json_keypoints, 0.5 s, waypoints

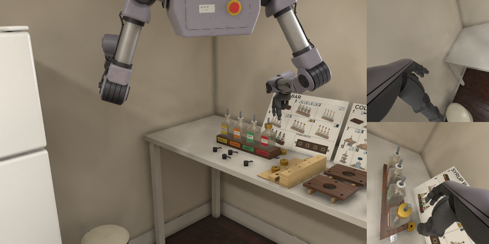R 360 -420 204, -1 -1 -100, 98 -22 -1, 56, tips 15 11 124, 24 82 125, 5 82 125, -11 40 66, -27 38 59. L 430 331 396, 0 0 -100, -100 0 0, 96, tips 15 12 123, 26 -105 124, 5 -106 125, -16 -106 122, -40 -102 103. Base. Camera -1242 318 703, 94 -16 -29, -18 -98 -4
{"right": {"points": [361.1, -418.6, 323.8, 323.0, -411.4, 204.1, 397.0, -427.8, 203.6], "thumb": [14.8, 11.3, 124.1], "index": [23.7, 82.2, 125.4], "middle": [5.0, 82.1, 125.4], "ring": [-11.3, 40.0, 65.7], "little": [-27.0, 37.6, 59.5]}, "left": {"points": [429.8, 330.6, 515.7, 371.7, 330.5, 395.7, 487.7, 330.5, 395.6], "thumb": [15.0, 12.0, 123.1], "index": [25.9, -105.4, 124.4], "middle": [5.0, -106.2, 125.3], "ring": [-16.1, -106.3, 121.7], "little": [-39.7, -102.0, 103.2]}, "base": [0.0, 0.0, 0.000]}

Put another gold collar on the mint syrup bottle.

{"right": {"points": [359.5, -455.2, 168.4, 321.7, -454.9, 48.4, 397.4, -454.7, 48.5], "thumb": [14.9, 11.6, 124.0], "index": [23.3, 81.9, 125.4], "middle": [5.0, 82.2, 125.4], "ring": [-11.5, 40.5, 65.5], "little": [-27.3, 37.5, 59.6]}, "left": {"points": [429.9, 330.8, 515.9, 371.9, 330.8, 395.9, 487.9, 330.8, 395.9], "thumb": [15.0, 11.9, 123.1]}, "base": [0.1, 0.0, 0.000]}
